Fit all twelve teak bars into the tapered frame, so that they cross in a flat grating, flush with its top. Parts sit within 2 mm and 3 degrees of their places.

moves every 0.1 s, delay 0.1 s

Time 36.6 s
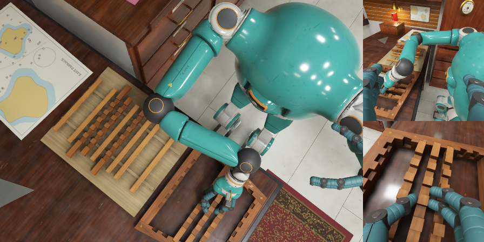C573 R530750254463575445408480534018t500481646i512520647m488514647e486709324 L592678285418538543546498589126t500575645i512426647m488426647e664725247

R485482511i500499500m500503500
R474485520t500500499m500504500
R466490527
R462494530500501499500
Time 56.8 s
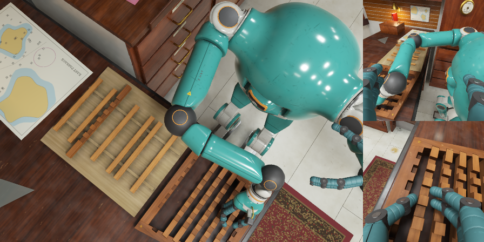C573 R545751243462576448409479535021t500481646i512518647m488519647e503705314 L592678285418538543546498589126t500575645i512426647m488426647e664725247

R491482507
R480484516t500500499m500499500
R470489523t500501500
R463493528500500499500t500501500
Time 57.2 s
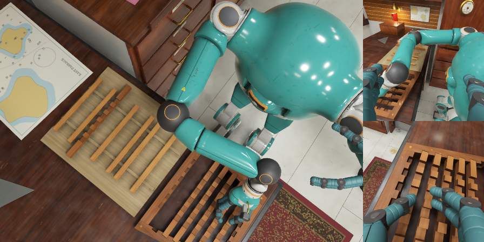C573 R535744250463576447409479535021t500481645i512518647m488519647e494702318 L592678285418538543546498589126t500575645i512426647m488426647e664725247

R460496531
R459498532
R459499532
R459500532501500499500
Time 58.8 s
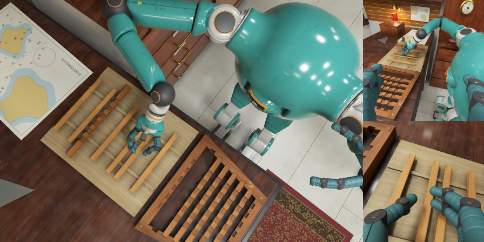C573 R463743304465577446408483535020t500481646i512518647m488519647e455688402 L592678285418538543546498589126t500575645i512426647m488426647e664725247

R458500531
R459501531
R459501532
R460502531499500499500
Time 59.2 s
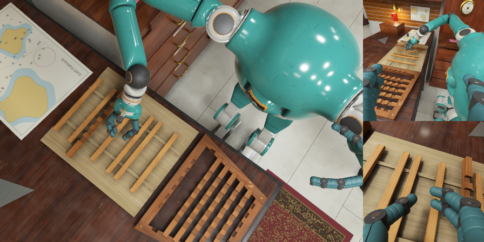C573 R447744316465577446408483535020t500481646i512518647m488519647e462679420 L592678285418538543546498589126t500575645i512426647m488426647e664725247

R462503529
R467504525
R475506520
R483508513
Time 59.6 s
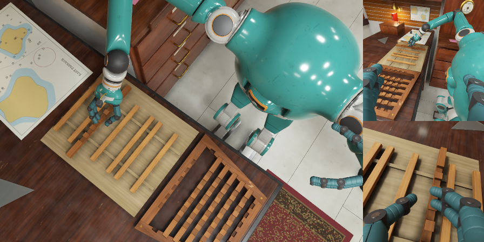C573 R432746327466577445408484535020t500481646i512518647m488519647e467674427 L592678285418538543546498589126t500575645i512426647m488426647e664725247

R490507508
R496504503
hold
hold
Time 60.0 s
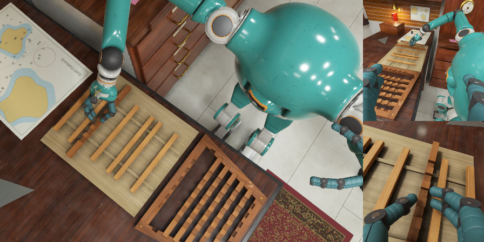C573 R430748329466577445408484535020t500481646i512518647m488519647e468674428 L592678285418538543546498589126t500575645i512426647m488426647e664725247

hold
R501506499
R500512499
R500512500
R500508500
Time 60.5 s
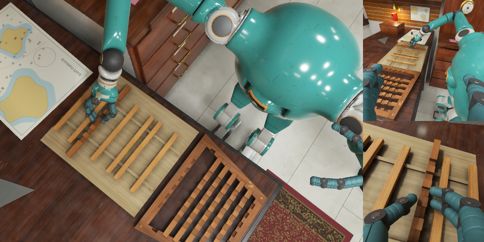C573 R430751328466577445408484535020t500481646i512518647m488519647e467676427 L592678285418538543546498589126t500575645i512426647m488426647e664725247

R501505500
R500503500
R500502500
hold
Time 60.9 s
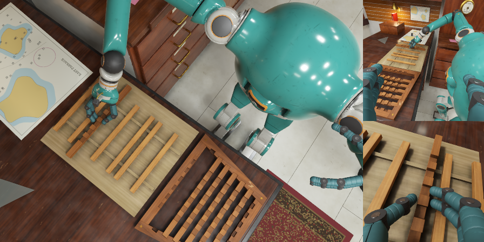C573 R430753328466576445408484535020t500481646i512518647m488519647e466676426 L592678285418538543546498589126t500575645i512426647m488426647e664725247

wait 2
Rt500503500m500496500
hold
Rm500495500
Rm500495500
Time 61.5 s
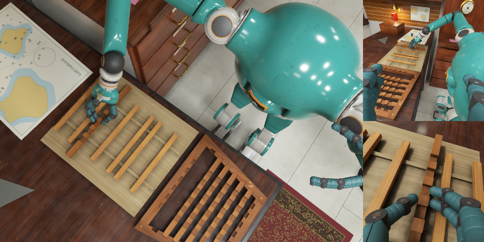C573 R430753328466577445408484535017t500483646i512518647m488516647e466676426 L592678285418538543546498589126t500575645i512426647m488426647e664725247

Rt500501500m500495499
Rt500502500m500494499
Rt500503499m500493498
Rt500504499m500493498
Rt500505498m500492497
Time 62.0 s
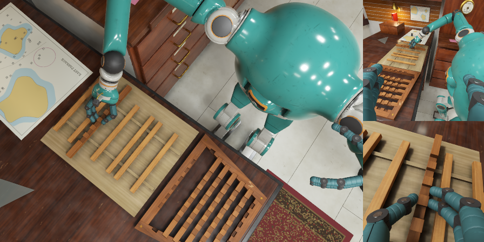C573 R430753328466576445408484535015t500483646i512518647m488513647e466676426 L592678285418538543546498589126t500575645i512426647m488426647e664725247

Rt500506497
Rt500507497
hold
R500499500
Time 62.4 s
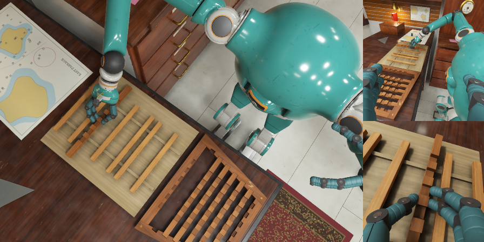C573 R430753328466577445408484535014t500484645i512518647m488513647e466676426 L592678285418538543546498589126t500575645i512426647m488426647e664725247

R500492500
R501484499
R509479493
R518479485
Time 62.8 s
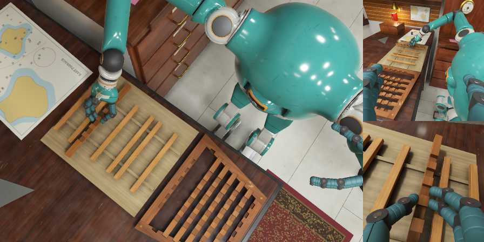C573 R433746326466577445408484535014t500484645i512518647m488513647e467675427 L592678285418538543546498589126t500575645i512426647m488426647e664725247

R529485476
R537492470500500499500
R541497467499500498500
R542498467499500498500e483514470
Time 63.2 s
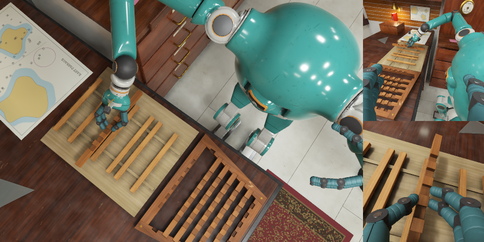C573 R447743316467577445407486535014t500484645i512518647m488513647e462679421 L592678285418538543546498589126t500575645i512426647m488426647e664725247

R542499467499500498500
R542499467
R542502468499500498500
R541500467499500498500
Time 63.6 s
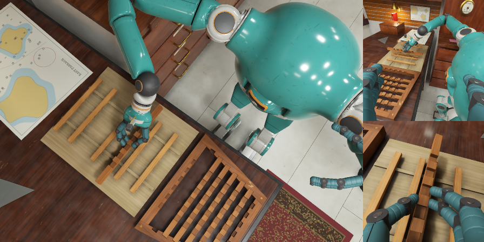C573 R465743302469577444407488535014t500484645i512518647m488513647e456687404 L592678285418538543546498589126t500575645i512426647m488426647e664725247

R541500467499500498500
R542500467e495517446
R541500468499500499500e502515442
R541501468499500498500e506514443
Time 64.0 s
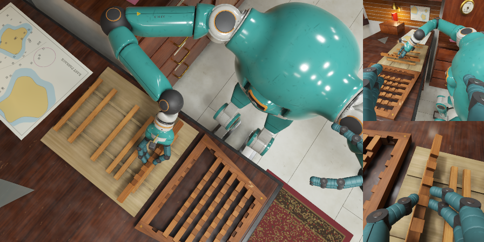C573 R483743288470577443407491536014t500484645i512518647m488513647e454695380 L592678285418538543546498589126t500575645i512426647m488426647e664725247

R541502468
R540503469
R536503471499500499500
R531506476
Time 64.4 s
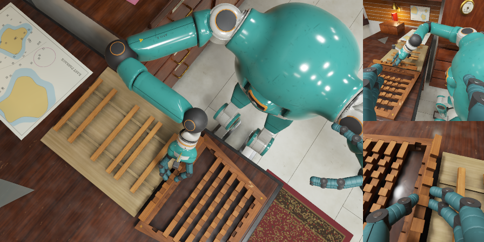C573 R502744273472577442407493536014t500484645i512518647m488513647e460701357 L592678285418538543546498589126t500575645i512426647m488426647e664725247

R522507483
R514508489
R507505495
hold
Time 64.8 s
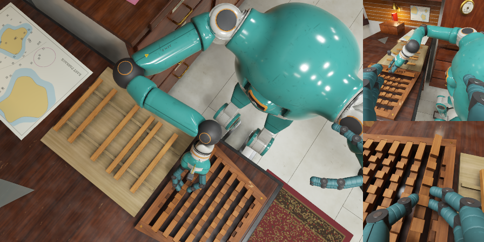C573 R508747269472577442407493536014t500484645i512518647m488513647e464704349 L592678285418538543546498589126t500575645i512426647m488426647e664725247

hold
R500502500501500502500
R500504499502500504500
R500505498502500503500
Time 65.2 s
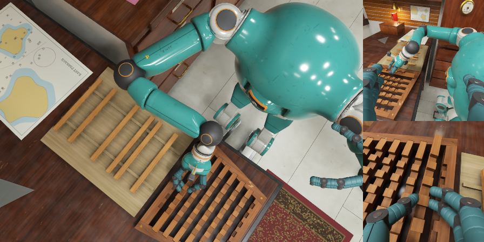C573 R508748269470577443407490536014t500484645i512518647m488513647e465704347 L592678285418538543546498589126t500575645i512426647m488426647e664725247

R500504499
R500503500
R499502499499500501500
hold
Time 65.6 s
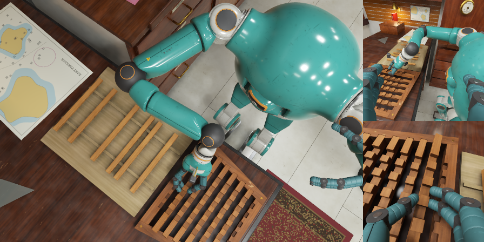C573 R508749269469577444407489536014t500484645i512518647m488513647e465705346 L592678285418538543546498589126t500575645i512426647m488426647e664725247

R500501500
R499501502
hold
R498501502
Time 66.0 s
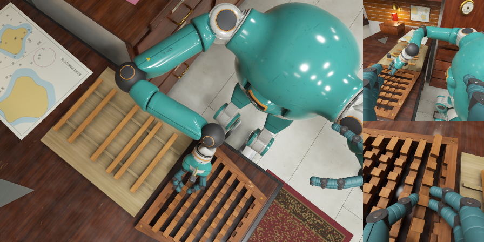C573 R507750269469576443407489536014t500485645i512518647m488513647e465705347 L592678285418538543546498589126t500575645i512426647m488426647e664725247

R499501501500500501500
R501502500502500504500
R502503499504500506500e507494488
R502505499504500506500
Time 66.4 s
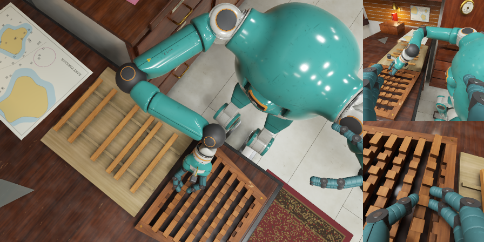C573 R508750269465576446408483536014t500484645i512518647m488513647e466704345 L592678285418538543546498589126t500575645i512426647m488426647e664725247

R502506499503500505500
R501505500
R501501500500500501500
hold
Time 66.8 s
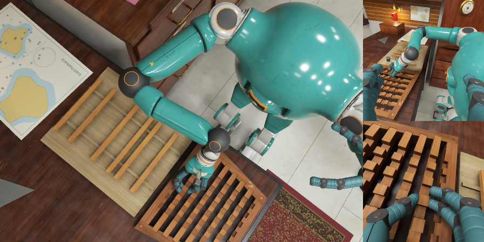C573 R508752269461576447409478535014t500485645i512518647m488513647e468704342 L592678285418538543546498589126t500575645i512426647m488426647e664725247

hold
R500500500t500500501m500499499
R500499500t500499500m500499500
R500497500t500499500i500502500m500501500
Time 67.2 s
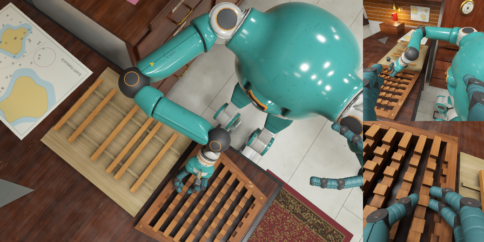C573 R508752269461576447409478535015t500483646i512518647m488514647e468704342 L592678285418538543546498589126t500575645i512426647m488426647e664725247

R500495500t500498499m500502500
R500496500i500501500
Ri500499500m500505500
Rt500499500m500504499
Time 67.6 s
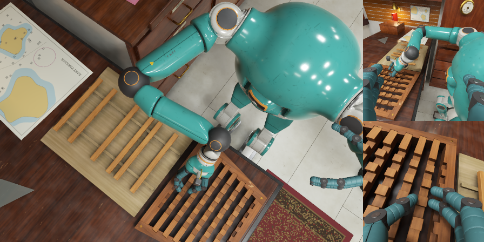C573 R508751269461576447409478535019t500482645i512519647m488517647e468704342 L592678285418538543546498589126t500575645i512426647m488426647e664725247

Rm500502499
R499498500i500499500
R498492501
R495486504
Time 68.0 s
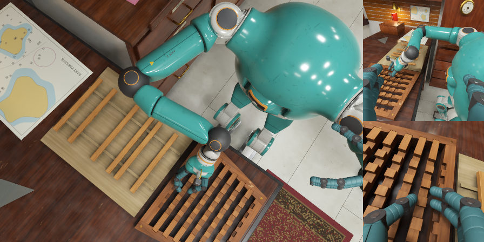C573 R507748269461576447409478535019t500481645i512518647m488518647e468703342 L592678285418538543546498589126t500575645i512426647m488426647e664725247

R488484511500500499500
R480486518
R472491524499500499500
R467496529499500498500
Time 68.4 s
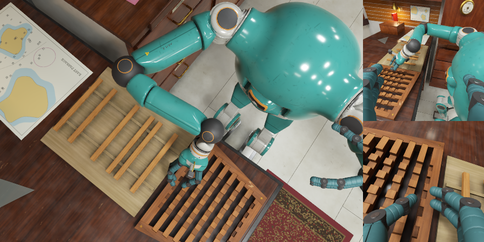C573 R499743276462576447409479535019t500481645i512518647m488518647e461699353 L592678285418538543546498589126t500575645i512426647m488426647e664725247

R465500530499500498500
R467504529499500499500
R472508525499500499500
R478511520
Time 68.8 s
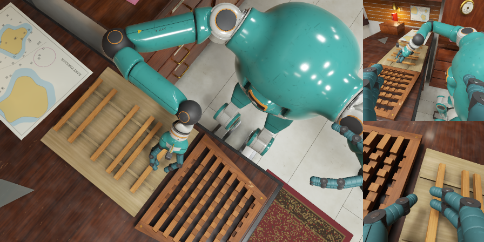C573 R484746289464576445408482536019t500481645i512518647m488518647e455697375 L592678285418538543546498589126t500575645i512426647m488426647e664726247

R486513512
R493513506
R497508503
R499503501
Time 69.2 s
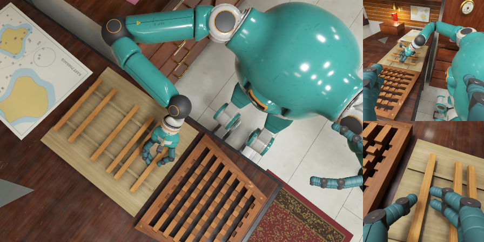C573 R481750292464576445408482536019t500481645i512518647m488518647e454698381 L592678285418538543546498589126t500575645i512426647m488426647e664725247

hold
hold
R500506499
R501512499500500499500
R501512500e500503499
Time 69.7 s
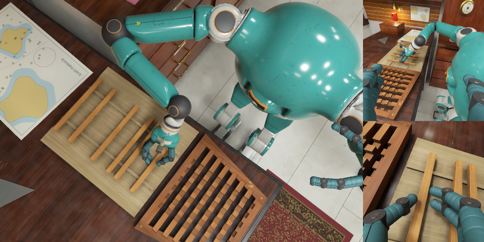C573 R481753291464576445408482536019t500481645i512518647m488518647e454700381 L592678285418538543546498589126t500575645i512426647m488426647e664725247

R500508500
R500504500
R500502500
hold
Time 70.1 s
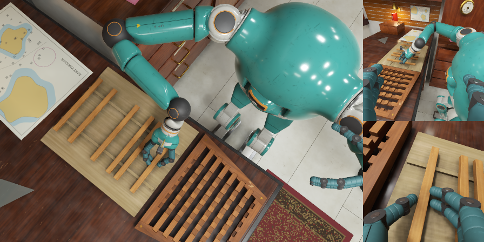C573 R481755291464576445408483536019t500481645i512518647m488518647e454700380 L592678285418538543546498589126t500575645i512426647m488426647e664725247

R500501500
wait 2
Rt500503501m500496501
hold
Rm500496500
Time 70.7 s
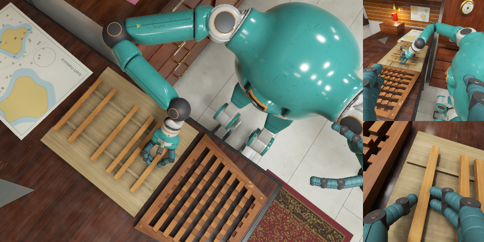C573 R481755291464576445408483536018t500482645i512518647m488517647e454700380 L592678285418538543546498589126t500575645i512426647m488426647e664725247

Rt500501500m500495499
Rt500501499m500493498
Rt500502499
Rt500503498m500493498
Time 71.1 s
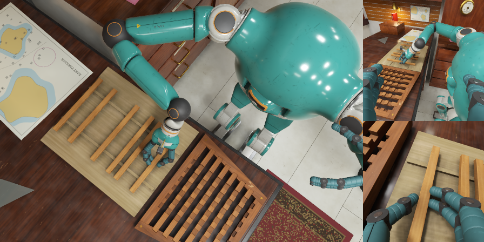C573 R481755291464576445408483536015t500483646i512518647m488513647e454700380 L592678285418538543546498589126t500575645i512426647m488426647e664725247

Rt500504498m500493498
Rt500505498
Rt500506498m500492497
hold
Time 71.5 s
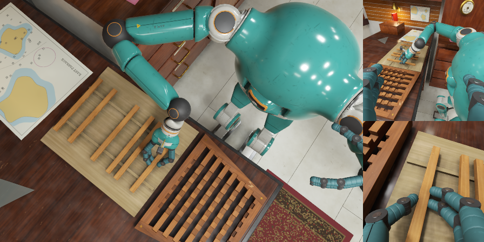C573 R481755291464576445408483536015t500483645i512518647m488512647e454700380 L592678285418538543546498589126t500575645i512426647m488426647e664725247

hold
R500492500
R501483499500499500500
R509479497500496500500
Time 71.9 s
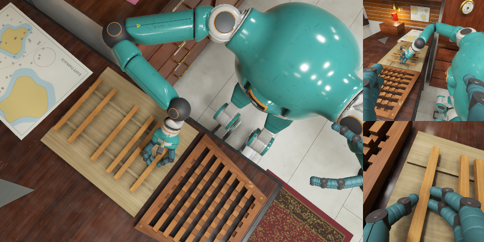C573 R481753291465576445408483536014t500484645i512518647m488512647e454698380 L592678285418538543546498589126t500575645i512426647m488426647e664725247

R517482495500492500500
R520487493500487499500
R520493493500484498500
R519496494500482498500
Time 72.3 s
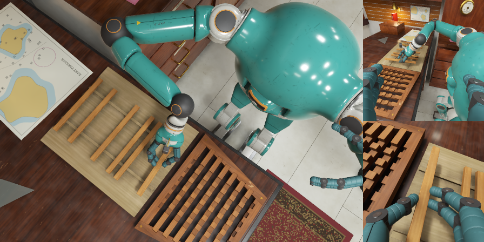C573 R490746289476576440403484519014t500484645i512518647m488512647e454695380 L592678285418538543546498589126t500575645i512426647m488426647e664725247

R519498494500482498500
R519498493500482498500
R519499493500481499500
R518499493500481499500e500494500
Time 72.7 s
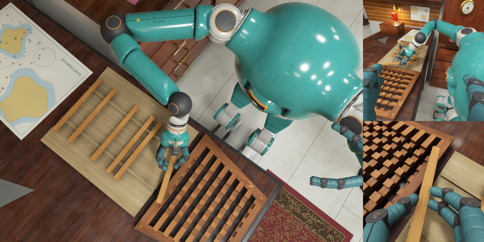C573 R498745286494577436401485491014t500484645i512518647m488512647e454695381 L592678285418538543546498589126t500575645i512426647m488426647e664725247

R518499494501482498500
R519500494501482498500
R519500493501482498500
R519500493500481498500
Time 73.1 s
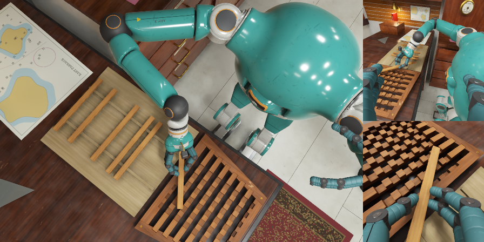C573 R507745283513578439407488464014t500484645i512518647m488512647e454693379 L592678285418538543546498589126t500575645i512426647m488426647e664725247

R518500493500481498500
R518501493500482499500
R519500493500482499500
R519500492501482498500
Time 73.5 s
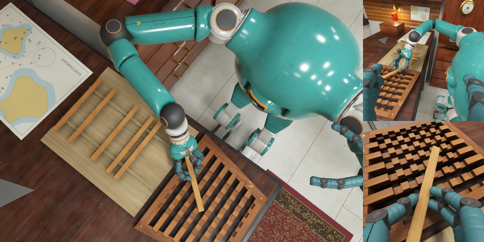C573 R515745281529578444419490443014t500484645i512518647m488512647e455694374 L592678285418538543546498589126t500575645i512426647m488426647e664725247

R518501492501481498500
R518501492500481499500
R518501493500482499500e505505480
R519502493500482499500e506506479
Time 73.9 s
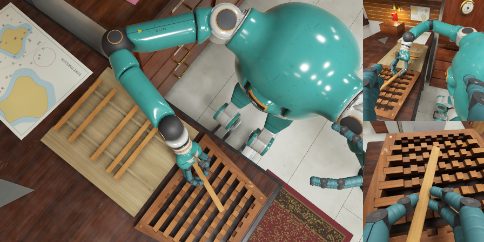C573 R523745278545578456437492422014t500484645i512518647m488512647e456696366 L592678285418538543546498589126t500575645i512426647m488426647e664725247

R519502492500482499500
R521503492500484499500
R522505492500487499500
R519506493500492499500
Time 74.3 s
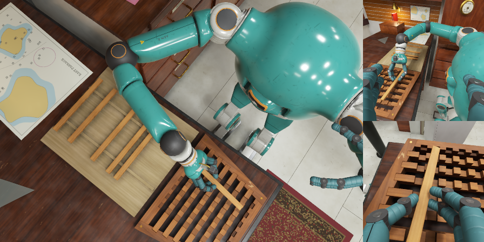C573 R533747275556577469459494409014t500484645i512518647m488512647e460700356 L592678285418538543546498589126t500575645i512426647m488426647e664725247

R514508495
R508506498500499500500
hold
hold
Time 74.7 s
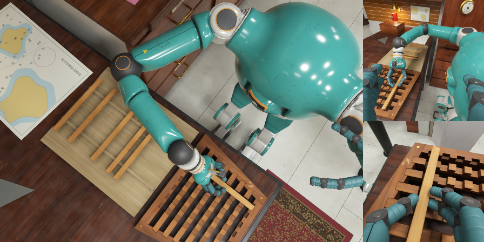C573 R538749273558576472464494407014t500484645i512518647m488512647e462702352 L592678285418538543546498589126t500575645i512426647m488426647e664725247

hold
R501503501500499500500
R502506503500497500500
R501506502
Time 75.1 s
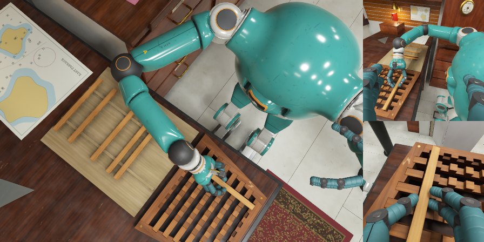C573 R538750274559577474466494406014t500484645i512518647m488512647e462703352 L592678285418538543546498589126t500575645i512426647m488426647e664725247

R501504500
hold
R501501499
R500501499
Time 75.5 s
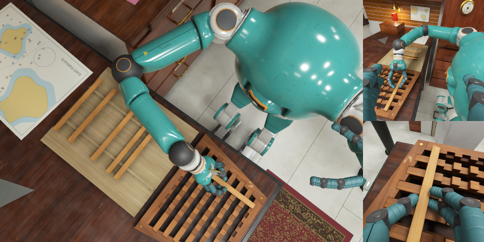C573 R539752274559577474466494406014t500484645i512518647m488512647e462704352 L592678285418538543546498589126t500575645i512426647m488426647e664725247

R500502500499500499500
R499502499
hold
R499500499
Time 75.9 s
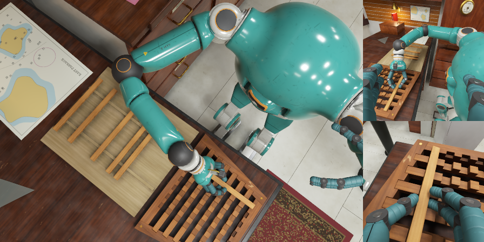C573 R539752274560576473466494406014t500484645i512518647m488512647e462705352 L592678285418538543546498589126t500575645i512426647m488426647e664725247

R499500499498500501500
R499501500496500503500
R500501501495500504500t500501500m500499499
R501500501494500505500m500498499
